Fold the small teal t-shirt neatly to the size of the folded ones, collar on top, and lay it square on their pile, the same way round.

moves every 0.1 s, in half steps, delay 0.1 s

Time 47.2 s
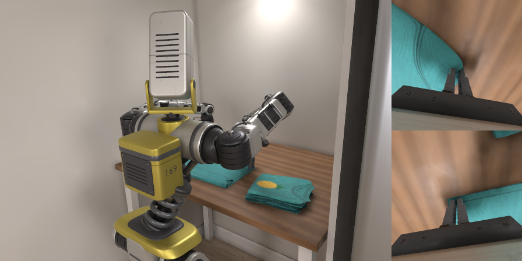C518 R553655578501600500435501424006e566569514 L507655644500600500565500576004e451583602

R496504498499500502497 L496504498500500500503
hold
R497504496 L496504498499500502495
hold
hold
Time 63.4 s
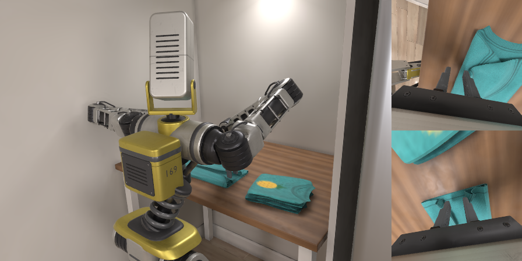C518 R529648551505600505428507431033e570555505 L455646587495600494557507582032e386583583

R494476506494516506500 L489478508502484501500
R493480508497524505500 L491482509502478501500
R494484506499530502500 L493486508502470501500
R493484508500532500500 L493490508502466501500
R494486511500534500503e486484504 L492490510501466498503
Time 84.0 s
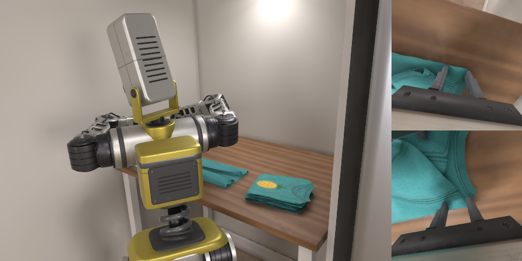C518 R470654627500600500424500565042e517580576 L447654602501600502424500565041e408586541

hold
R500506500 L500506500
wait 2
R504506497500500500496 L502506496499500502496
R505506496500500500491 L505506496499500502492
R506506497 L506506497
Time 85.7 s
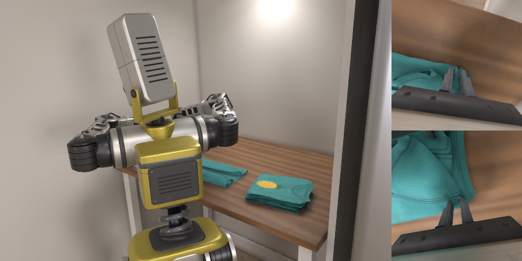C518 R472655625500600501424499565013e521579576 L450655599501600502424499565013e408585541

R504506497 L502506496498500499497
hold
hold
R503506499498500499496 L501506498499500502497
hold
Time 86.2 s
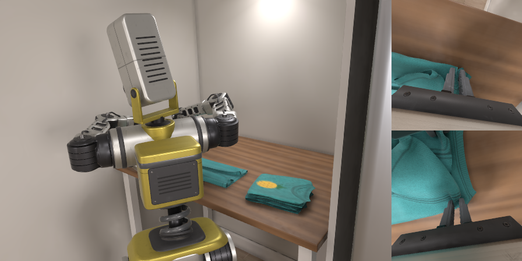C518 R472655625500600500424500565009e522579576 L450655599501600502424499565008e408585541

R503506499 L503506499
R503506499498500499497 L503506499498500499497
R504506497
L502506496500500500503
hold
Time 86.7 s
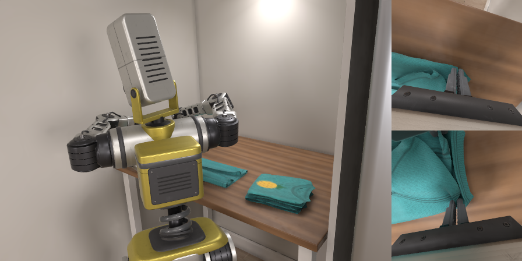C518 R472655624500600500424500565005e522579576 L450655599501600502424499565004e408585541

R503506499
R503506499500500500496
L501506498498500499495
hold
hold
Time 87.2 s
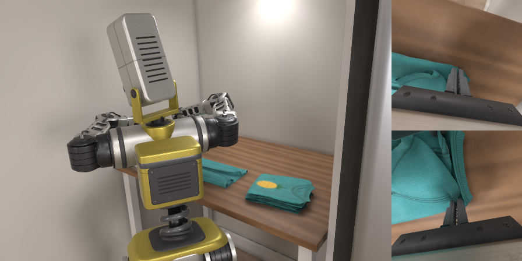C518 R472655624499600500424499565004e522579576 L450655599501600502424500565004e408585541

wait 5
R504494497 L504494497
R506482497 L505482496
R506472497 L506472494
R505466496e508474498 L506468494
R506468494 L507468492
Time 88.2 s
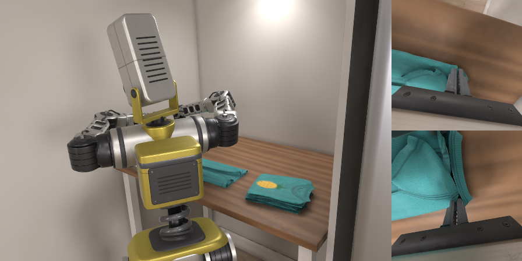C518 R474648623500600500424500565004e524575576 L452649598501600501424500565003e407582541

R508470493 L509468491
R510468490 L510468490502500501500
R512464491502500501500 L512466491
R514466487503500504500 L514466487501502503500
R517466486 L518464485503502504500
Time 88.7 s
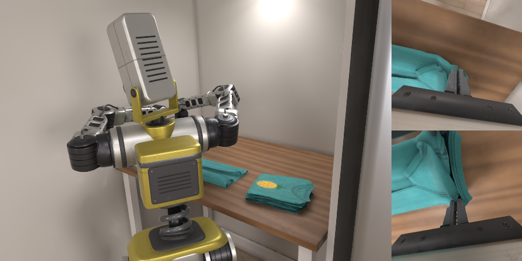C518 R476640621499600501424498565004e531569574 L454640595500600503424498565003e406576541

R519466486501500503500 L519466483503500504500
R521466482503500504500 L519466483504500502500
R522468480 L522470480502500501500e506472497
R522470480501500503500 L522470480503500504500
R522474480503500504500 L522474480503500504500
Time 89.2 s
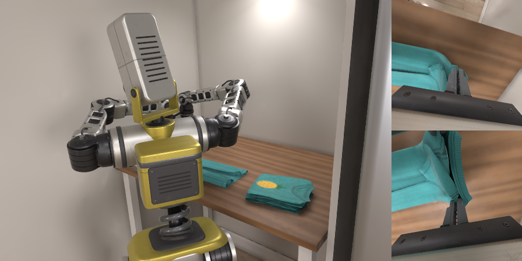C518 R483631616495600503425494566004e541564571 L461631590497600506424494565003e407569540

R522476480504500505500 L523476479504500505500
R526478478504498505500 L526476478505500503500
R527478476504498505500 L529478477505500503500
R528478474504500505500 L530480475504500505500
R528482474502500505500 L531482473504500505500
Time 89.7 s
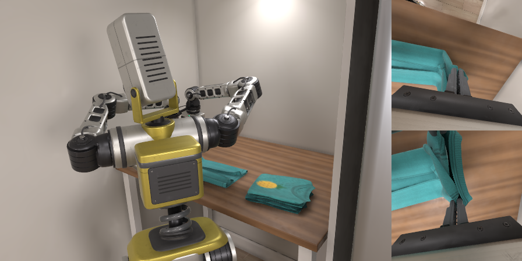C518 R490625609491599508425488565004e553562565 L468625584493599510425488565003e411564539

R529486477502500505500 L528484474504500505500
R529488477504500505500 L527488476504500505500
R527490476504500505500 L527490476504500505500
R527494476503500504500 L527492476505500503500
R526496478503500504500 L526496478504500502500e522484494
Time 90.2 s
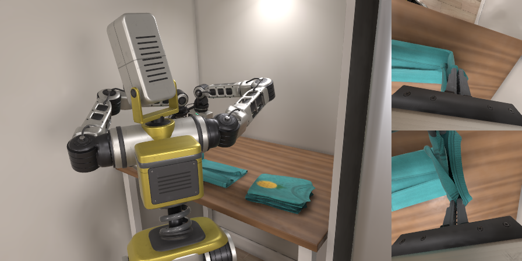C518 R497622603486599510425483564004e564563558 L475622578490598514425483564003e416560538

R526496478503500504500e533504473 L525496480503502504500e523486492
R522496480503500504500 L522498480503500504500
R519498483503500504500 L519498483505500503500
R517500486503500504500 L517498486
R515500490 L514500487501500503500
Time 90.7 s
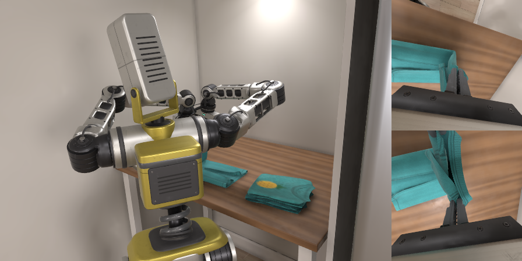C518 R503621598483598513426479564004e572566551 L481621573488598518426479564003e421558537

R511500492 L510500490501500503500
R507500492502498501500 L508502493
L505500496502500501500
hold
R500500500
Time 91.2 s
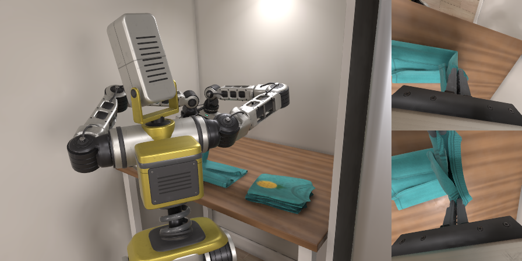C518 R504621597482597514426477563004e574567549 L483621571486597519426477563003e423557536

hold
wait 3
R499500502 L497500501
B500500498
R497500501 B500500497
R497500501 L498500499 B500500496
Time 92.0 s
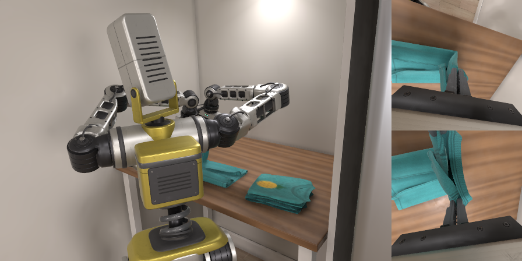C518 R505621597482597513426478564004e574567549 L483621571486597519426477564003e423557537

R495500502 L496500500500498500500 B500500495
R492500502500498500500 L495500502 B500500493
R492500502 L493500501500498500500 B500500492
R491500504500498500500 L490502501500498500500 B500500492
R486500504500496500500 L490500501500496500500 B500500491
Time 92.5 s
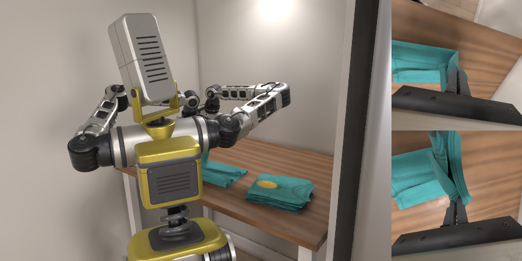C518 R506622597482597513427478565004e575566548 L483621571487597519427477564003e423557538

R484500505 L487500502 B500500489
R484500505502496501500 L487500502500496500500 B500500488
R481500506502496501500 L486500501500496500500 B500500487
R480500507500494500500 L483500502499496502500 B500500487
R478500506500494500500 L480500503499494502500 B500500486
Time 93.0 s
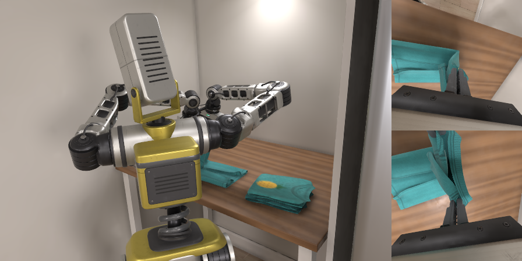C518 R507622596482597514427478565004e575565547 L484621571486597519427477565003e423557540

R476500507500494500500 L480500503500494500500 B500500484
R476500507500494500500 L480500503500494500500 B500500483
R473500508500494500500 L480500503500494500500 B500500483
R470500509502494501500 L477500504500494500500 B500500482
R469498510502494501500 L476500503500494500500 B500500481
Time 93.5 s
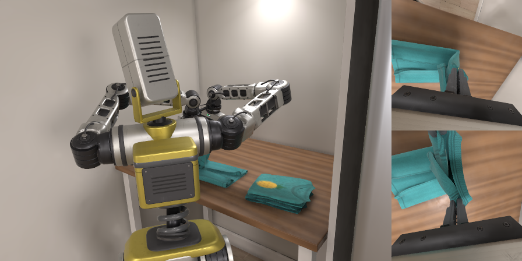C518 R507622596482597514428478565004e574563545 L485622571487597519428478565003e423557544

R469498510500492500500 L473500503500492500500e480490498 B500500480
R467500509500492500500e475488520 L473500503500492500500 B500500480
R466500508500492500500e476488519 L473498503500492500500 B500500479
R465500510500492500500e471492523 L471500502499492502500 B500500478
R464500512499492502500e470496525 L470500504499492502500 B500500478
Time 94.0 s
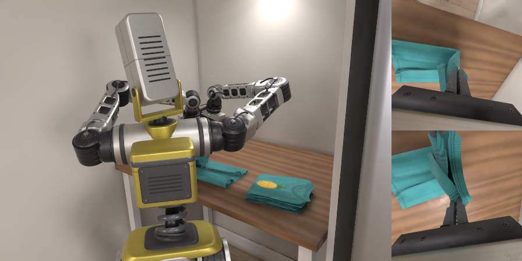C518 R508622596483598514428478566004e573561543 L485622571487597519428478566003e422555548

R461500513501492503500 L470500504500490500500 B500500478
R459500512502490501500 L468500505502490501500 B500500477
R460500510500490500500 L468500505502492501500 B500500476
R461500513500492500500 L468500505500490500500 B500500476
R459500512502490501500 L468500505499490502500 B500500476
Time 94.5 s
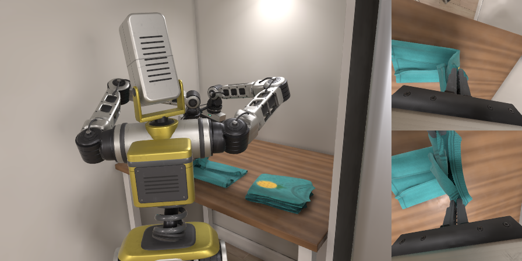C518 R508622596482597514428478566004e571560540 L485621571487597519428477565003e422554552

R457500513502490501500 L466500504499490502500 B500500475
R458498514500490500500 L466500504500490500500 B500500475
R457500513500490500500 L466500504500490500500 B500500475
R457500513500490500500 L465500506500490500500 B500500475
R456500514502490501500 L465500506500490500500 B500500475
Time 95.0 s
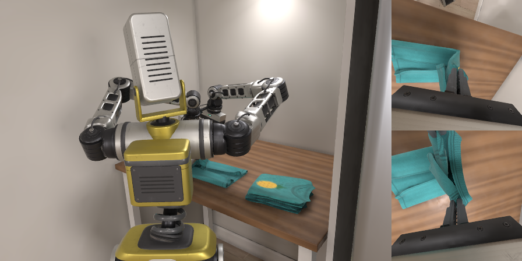C518 R508622596482597514428478566004e569560538 L485622571487597519428477565003e422553558

R456500514502490501500 L465500506500490500500 B500500475
R457500513500490500500 L464500503499490502500e471490498 B500500475
R457500513500490500500 L464500503499490502500 B500500475
R455500512500490500500 L465500506500490500500 B500500475
R457500513500490500500 L465500506500490500500 B500500476
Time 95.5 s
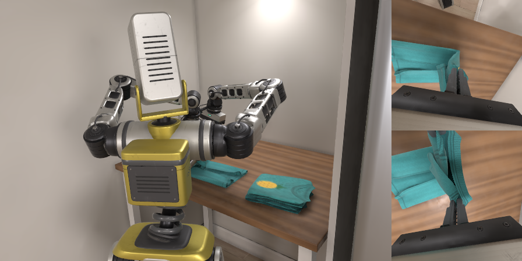C518 R508622596482597514428478566004e565560535 L485622571487597519428477565003e422552562

R457500513500490500500 L466500504500490500500 B500500476
R457500513502490501500 L466500504500490500500 B500500476
R457498513502490501500 L466500504500490500500 B500500476
R458498514500490500500 L466500504499490502500 B500500477
R458500514500490500500 L466500504499490502500 B500500477
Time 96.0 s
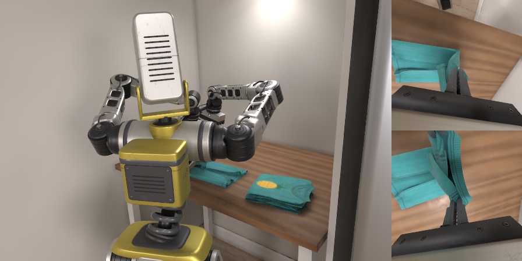C518 R507621596482597514428478565004e562562532 L485622571487597519428478565003e422552567

R459502512502490501500 L468500505500490500500 B500500478
R459500512502490501500 L468500505500490500500 B500500478
R459498512500492500500e464496516 L468498505500492500500e472492496 B500500479
R462500511500492500500 L469500503502492501500 B500500479
R462500511501492498500 L471500502502490501500 B500500480
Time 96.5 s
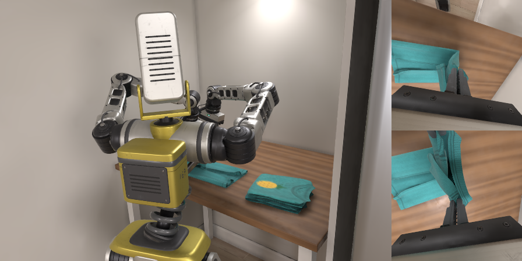C518 R506621596482597514427477565004e558562530 L484622571487597519427477565003e422551570

R465500510500492500500 L473500503499492502500 B500500481
R465500510500492500500 L470500504499492502500 B500500482
R466500511502492501500 L470500504500492500500 B500500483
R467500509502492501500 L473500503500492500500 B500500483
R470500509500492500500 L476500503500492500500 B500500484
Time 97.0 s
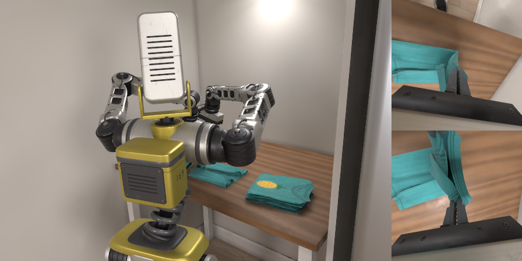C518 R505622597482597514427477564004e554563528 L483622571486597519426477564003e422551574

R470500509500492500500 L477500504500494500500 B500500485
R470500509500494500500 L477500504500494500500 B500500486
R473500508500494500500 L478500502500494500500 B500500487
R476500507500494500500 L480500503499494502500 B500500488
R477500505500494500500 L481500501499494502500 B500500489
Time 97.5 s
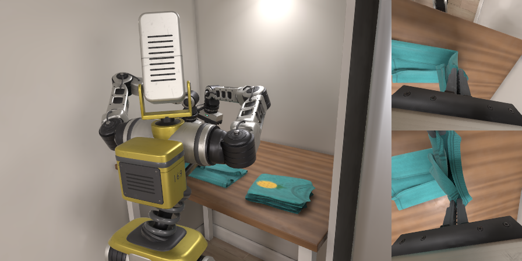C518 R504621597482597513426478564004e549565527 L482622571486597518426477563003e421551576

R478500506 L483500502500494500500 B500500491
R481500506502496501500 L485500503 B500500492
R484500505502496501500 L486500501500496500500 B500500492
R485500503500496500500 L488500500 B500500493
R486500504500496500500 L490500501500498500500 B500500495
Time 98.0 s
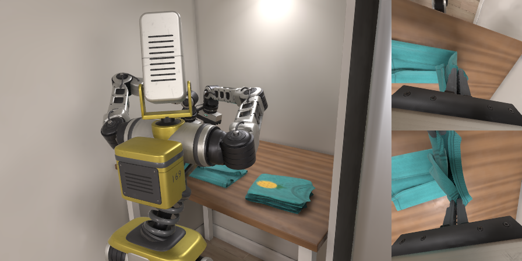C518 R503622597482597513426477563004e547566526 L481622571486597518425478563003e421552578

R486500504 L490500501500498500500 B500500496
R489500503500498500500 L491500500500496500500 B500500497
R492500502500498500500 L494500499 B500500498
R495500502 L496500500
L496500500
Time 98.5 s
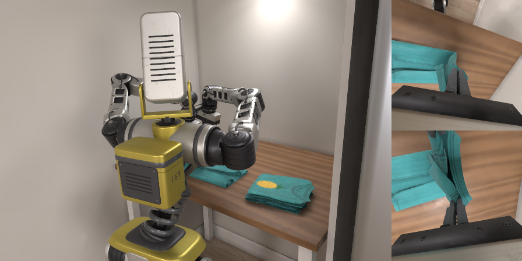C518 R502622598481597513425477562004e545566526 L480622571486597518425478562003e420552578

R497498501 L497500501
R497498501500498500500 L497500501e500492496
R497500501 Le503492495
hold
hold
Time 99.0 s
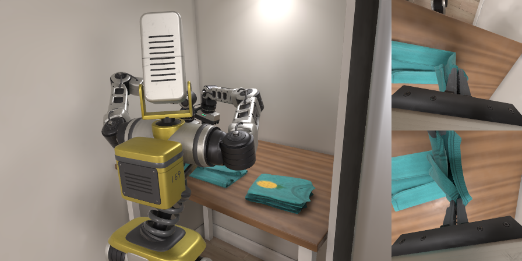C518 R501622598481597513424478562004e544566526 L480622572486597518425478562003e419551577

L500498500500498500500
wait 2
R500500500
R503500499 L503500499
R511502492503502504500 L510502494503502504500
R520502488504502505500 L517504486504504505500
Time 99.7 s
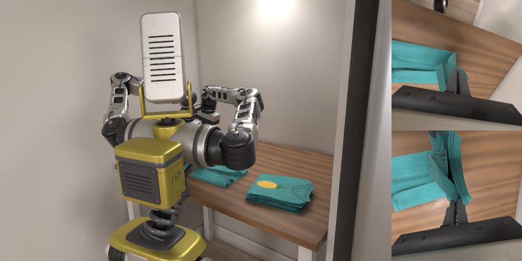C518 R502622597481597513425477562004e546566526 L481622571485597519425477562003e421551577

R527502485504504505500 L523504483506504506500
R526506482504504505500 L523506483504502505500
R527508480506502506500 L526508482503502506500
R529510480507500508500 L527510480505500507500
R531512476505500507500 L529512477507500508500
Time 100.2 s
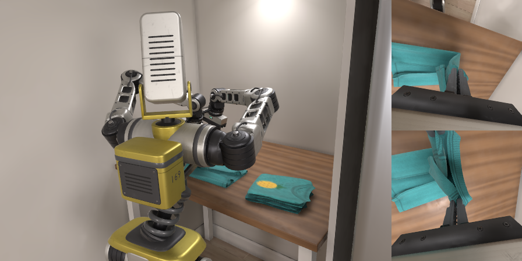C518 R509623592476595519428469562004e559566520 L487623566480595523428470562003e433549577

R532514474505500507500 L531514476508500507500
R531516476505500507500 L531516476506500506500
R531518476507500508500 L531518476506500506500
R529520477508500507500 L529520477505500507500e557502483
R526520478506500506500 L526518478505500507500
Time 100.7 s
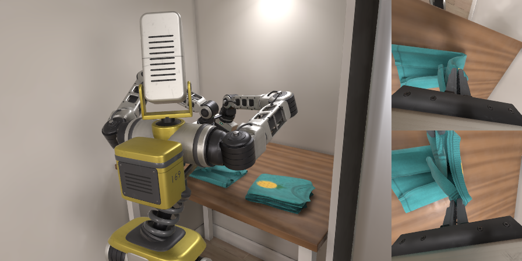C518 R518629585469592525430460560004e573568512 L496629559473592530430460560003e450550574

R525520480503500506500 L525520480506500506500
R524520481503500506500 L522522480504502505500
R521522482504500505500 L521522482504500505500
R521524482504500505500 L521522482504500505500
R520524484506500506500 L520524484504500505500
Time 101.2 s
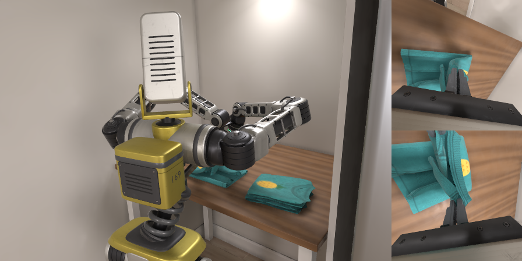C518 R525635580464589528433455558004e581573505 L503634554469589533432455558003e463553569

R519526486506500506500 L519526486504500505500
R517524486504500505500 L517524486504500505500
R514524487504500505500 L514524487504500505500
R513524489504500505500 L513522489504500505500
R513524489503500504500 L511524488504500505500
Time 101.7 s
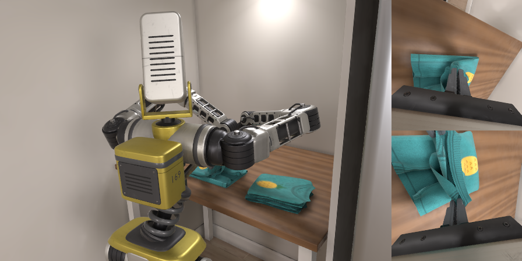C518 R528641577461586532435450556004e586578499 L506640551465586537434450556003e472558565

R512522491503500504500 L510522490503500504500
R509520491503500504500 L509522491503500504500
R508518493504500505500 L508520493503500504500
R508518493 L507518492503500504500
R505514496504500502500 L506514494503500504500
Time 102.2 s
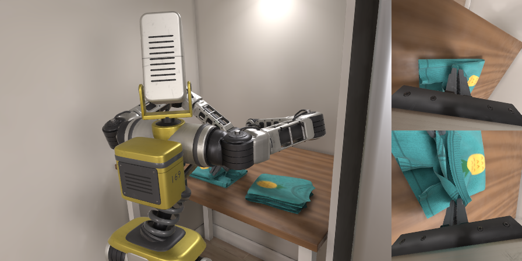C518 R531646575458584534436446555004e588582495 L509646549462584539436446555003e478563562

R504512497504500502500 L504512497
R504512497503500504500 L504510497502500501500
R504510497 L504510497504500502500
R503508499502500501500 L502508496
R503506499504500502500 L501506498501500503500
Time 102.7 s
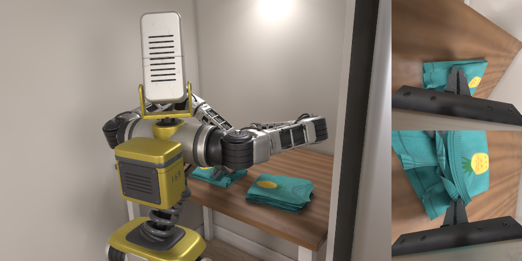C518 R532649574456583535437444554004e589584494 L510649548460582541437443553003e481566560

L500504500
hold
hold
R500500500498500499510 L500500500500500500510
R500500500496500495506 L500500500497500496506
R498500499494500494515 L502500501495500493507
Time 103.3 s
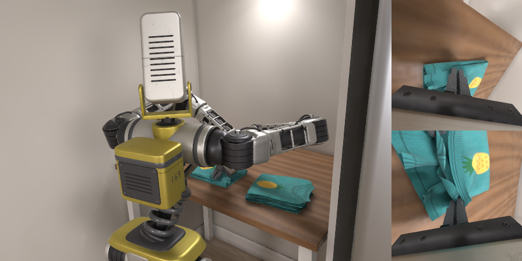C518 R532649574457583535437444554010e589584494 L510649548461583540437444554008e481566560

R499502497493500492500 L502500501493500492500
R500502496491500491500 L503502499491500491512
R502502496491500491500 L504502497491500491500
R505502496491500491504 L505502496491500491500
R507502492490500490500 L508502493490500490500
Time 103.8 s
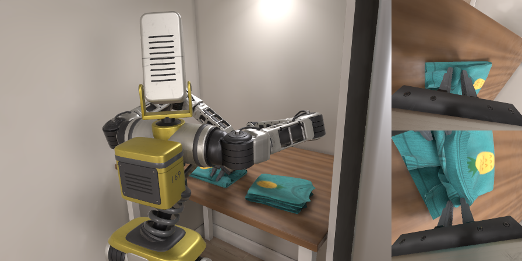C518 R532650573463588530433452558023e587581497 L511650548467588535433452557021e477565564

R509502491491500488500 L508502493491500488505
R512502491492500489500 L510502490492500489500
R513502489491500491505 L513502489491500491500
R513502489490500490500e493484508 L513502489490500490500
R512502491490500490500e490478510 L512502491490500490500
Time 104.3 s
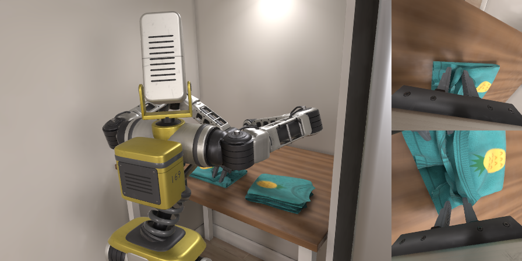C518 R535650570472593522429464561028e586577499 L514650545476593527429464561026e473566567

R512502491491500491500e493486508 L512502491491500491500
R511500488491500491500 L513502489491500491503
R513500489491500491500 L513502489491500491500
R513504489493500492500 L511502488490500492500
R513502489494500490500 L513502489492500493497
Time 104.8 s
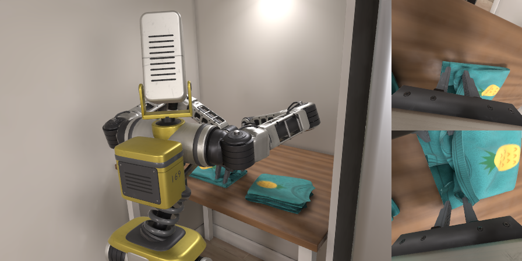C518 R539650568480597514427476563028e584574501 L517651542485597519426476563029e471567569

R513502489494500490500 L513502489493500492490
R511502488491500491500 L513502489491500491503
R514502487491500491500 L514502487490500492500
R514502487493500492500 L516502488492500493500
R514502487494500494500 L516500488494500494500
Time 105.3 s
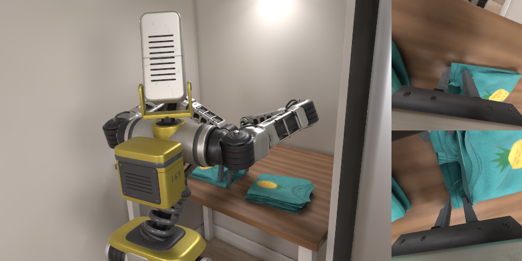C518 R543651564490599508425487565028e583572502 L521651539492599511425487565029e470569570

R514500487496500495500 L516500488494500494500
R517500486497500494500 L515500485494500494500
R514500487495500493500 L514502487494500494500
R512500491494500494503 L510500490496500495500
R508498493496500495503 L508498493496500495500
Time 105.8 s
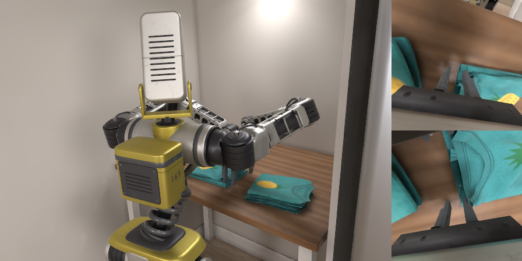C518 R546651561495600504424494565028e583571501 L525651536497600506425493565029e471571570

R506494494 L506494494497500496503
R505486496496500498500 L505486496497500496500
R504480497496500498500 L505480496
R503474499497500496500 L504474497496500498500
R502472496 L504470497
